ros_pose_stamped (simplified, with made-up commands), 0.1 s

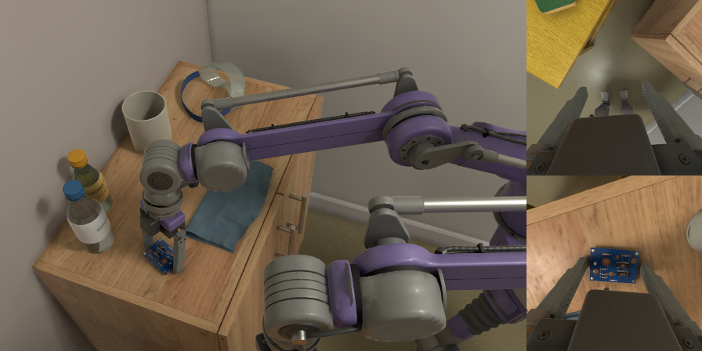R 677 -383 815, 18 9 -98, 44 -90 0, 78. L 565 -46 975, 0 0 -100, 0 -100 0, 80. Camera 680 132 1686, -24 -56 -79, -92 38 1
right_pose: {position: {x: 0.6768, y: -0.3833, z: 0.8150}, orientation: {x: -0.969, y: -0.225, z: -0.097, w: 0.023}}
right_gripper: {position: 0.0783}
left_pose: {position: {x: 0.5648, y: -0.0458, z: 0.9745}, orientation: {x: -1.000, y: 0.000, z: 0.000, w: 0.000}}
left_gripper: {position: 0.0800}

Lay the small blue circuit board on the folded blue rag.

right_pose: {position: {x: 0.6766, y: -0.3831, z: 0.8156}, orientation: {x: -0.969, y: -0.226, z: -0.097, w: 0.023}}
right_gripper: {position: 0.0582}
left_pose: {position: {x: 0.5647, y: -0.0457, z: 0.9746}, orientation: {x: -1.000, y: 0.000, z: 0.000, w: 0.000}}
